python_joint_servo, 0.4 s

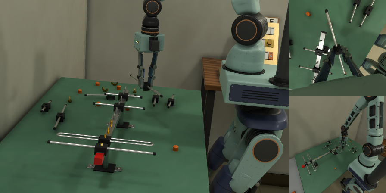R joints 20 19 17 133 -12 29 64, 375 -35 155, 0 -1 -100, -85 -52 0, 25. Torso joints 398. Base. Camera 275 1578 658, 6 -94 -33, -99 -9 8
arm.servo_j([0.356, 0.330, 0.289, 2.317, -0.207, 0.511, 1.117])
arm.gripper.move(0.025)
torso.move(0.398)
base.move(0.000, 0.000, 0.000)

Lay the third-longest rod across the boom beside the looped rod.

arm.servo_j([0.170, 0.403, 0.394, 2.117, -0.249, 0.661, 1.123])
arm.gripper.move(0.000)
